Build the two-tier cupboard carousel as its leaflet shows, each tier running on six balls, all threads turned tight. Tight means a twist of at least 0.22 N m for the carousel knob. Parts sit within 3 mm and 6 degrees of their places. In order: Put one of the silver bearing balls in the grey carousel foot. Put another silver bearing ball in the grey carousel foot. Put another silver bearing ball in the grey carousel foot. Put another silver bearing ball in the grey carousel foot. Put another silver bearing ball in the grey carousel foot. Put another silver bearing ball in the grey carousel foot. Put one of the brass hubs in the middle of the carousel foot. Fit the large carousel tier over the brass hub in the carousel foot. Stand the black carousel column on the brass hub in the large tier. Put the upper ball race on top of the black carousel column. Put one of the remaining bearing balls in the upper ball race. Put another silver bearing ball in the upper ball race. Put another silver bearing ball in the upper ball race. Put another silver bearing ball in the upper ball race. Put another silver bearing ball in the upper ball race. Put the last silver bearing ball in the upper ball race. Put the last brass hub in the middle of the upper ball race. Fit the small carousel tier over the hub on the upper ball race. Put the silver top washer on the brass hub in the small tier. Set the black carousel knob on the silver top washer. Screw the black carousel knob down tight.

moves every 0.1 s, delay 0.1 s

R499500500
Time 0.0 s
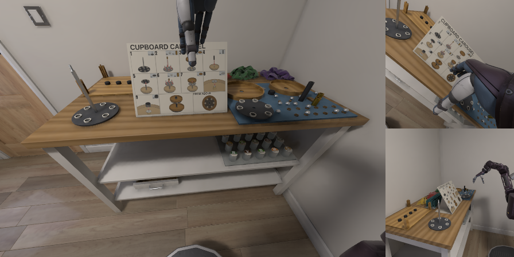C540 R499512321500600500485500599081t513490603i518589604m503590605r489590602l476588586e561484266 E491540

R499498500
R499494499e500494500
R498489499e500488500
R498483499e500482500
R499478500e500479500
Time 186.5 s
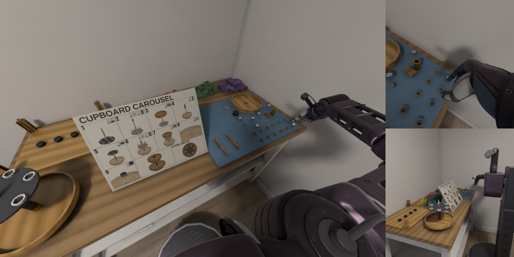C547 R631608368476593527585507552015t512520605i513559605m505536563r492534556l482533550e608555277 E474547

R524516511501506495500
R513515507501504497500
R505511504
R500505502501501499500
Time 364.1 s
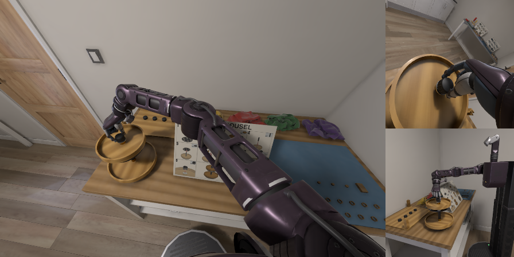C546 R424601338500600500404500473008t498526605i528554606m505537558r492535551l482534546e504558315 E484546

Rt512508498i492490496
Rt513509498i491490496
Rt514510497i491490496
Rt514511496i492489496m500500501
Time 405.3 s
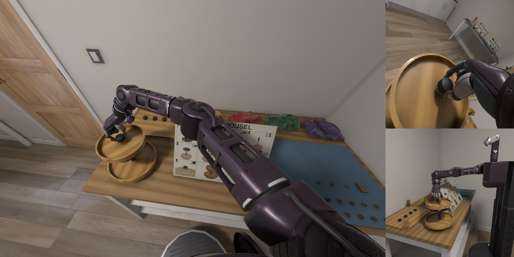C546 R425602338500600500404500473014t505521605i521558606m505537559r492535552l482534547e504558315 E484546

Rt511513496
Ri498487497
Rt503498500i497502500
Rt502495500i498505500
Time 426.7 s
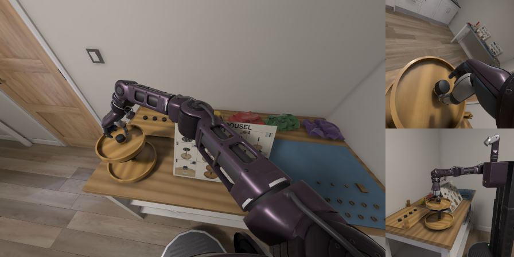C546 R424597338500600500406500466030t512510605i512568606m505536562r492534556l482533550e503556314 E484546

R500493499
R500497499
hold
hold
hold
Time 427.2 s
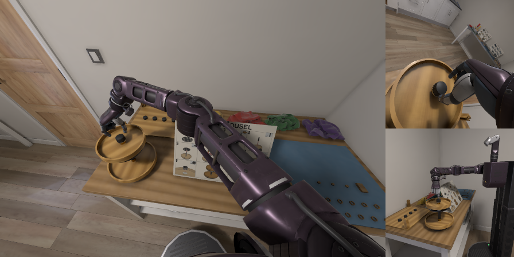C546 R424595338500600500406500465030t512510605i513569606m505536562r492534556l482533550e502553314 E484546

hold
Rt500498500i500503500m500500503
Rt500492501i502509501m499502517
Rt500485500i504513501m499520535
Rt501482498i505517498m500540538
Ri505512498m501550527
Rt500492498m501532510
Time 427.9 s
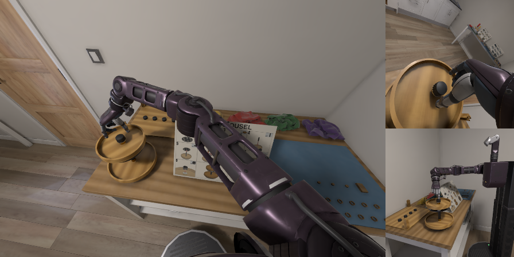C546 R424595338500600500406500465066t513495605i517585606m504561601r492534556l482533550e502553314 E484546

Rm501520501
hold
hold
hold
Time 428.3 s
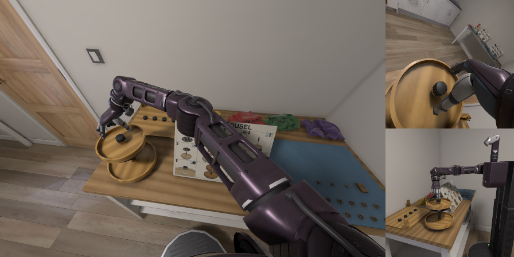C546 R424595338500600500406500465081t512489603i519589604m505588606r492534556l482533550e502553314 E484546

R500508498t500512501i500486501m500488500
R501516498500499500500m500488500
R501518498t500515501i500487501m500489500
R500514499t500512500i501490500m500489500
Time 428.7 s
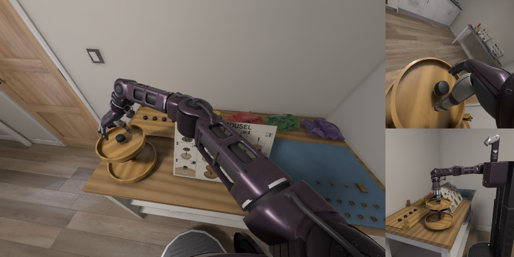C546 R425598337500600500407500464070t512498604i519578606m506581606r492534556l482533550e502555314 E484546

R500508498t500512500i501490500m500488500
Rt500505500
Rt500504500
Rt500503500i499498500
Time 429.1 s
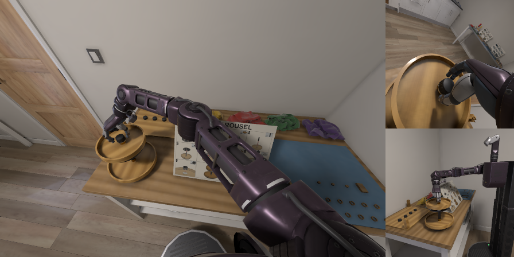C546 R425602337500600500407500464044t512510604i520566606m505567606r492534556l482533550e502558314 E484546

Rt501509499i499496499m500497499r500500498l501500499
Rt500501500i500499500m500498500r499500500l501500500
Rt500504500i500495500m500495500
Rt500503500m500495500r500500501
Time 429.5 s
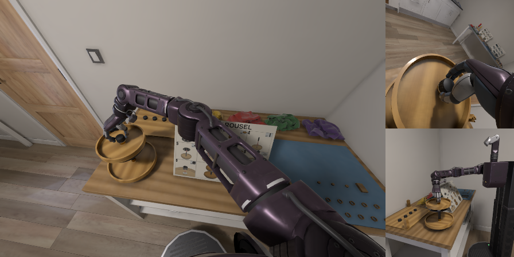C546 R425602337500600500407500464036t513516604i520563605m505565605r492534555l482533549e502558314 E484546

Rt500504500i500495500m500495500
Rt500504500i500495500m500495500
Rt500499500i500499500m500499500
Rt501511498i499495499m500495498r500500499
R500500500t502523493i499490497m499490496r500500497l500500498
Rt503531489i498485495m499486494
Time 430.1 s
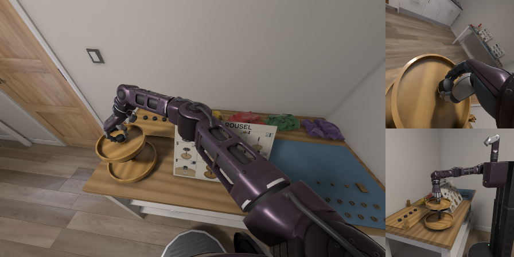C546 R425602337500600500407500464030t513518604i520559606m505560605r492534555l482533550e502558314 E484546

R500499499500501499500t503529489
R499499499501507499500t503529489i498484495m500484494r500500498l500500498
R499499499501514499500r500500498
R499499499500517500500m500485495r500500498l501500498
